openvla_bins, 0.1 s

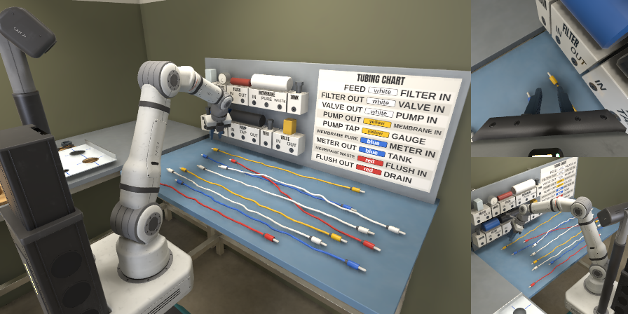R -92 -97 1318, -16 61 78, 93 -16 32, 30. Camera 531, -2 -92 -40

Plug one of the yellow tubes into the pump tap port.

130 134 137 132 116 125 70
